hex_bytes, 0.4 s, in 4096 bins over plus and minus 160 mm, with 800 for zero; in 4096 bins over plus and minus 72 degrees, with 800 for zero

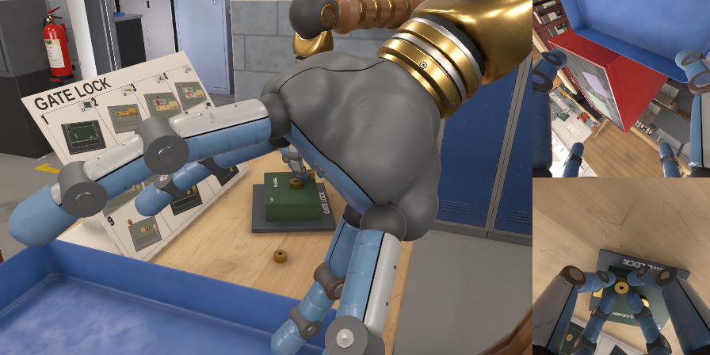R 77 353 807, 0 100 1, -49 0 -87, 32, tips 0 -26 179, 26 0 179, 0 26 179, -25 0 179. L -46 184 225, -72 64 -25, 53 75 40, 195, tips 0 110 179, 110 0 179, 0 -110 179, -110 0 179. Base. Camera 1274, -1 42 91, 100 2 0

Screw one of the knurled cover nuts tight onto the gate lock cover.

8068027FD8047FC29AD6C800800800800800800800800800800800800800800800800800800000800800800800800800800800800800800800800800800
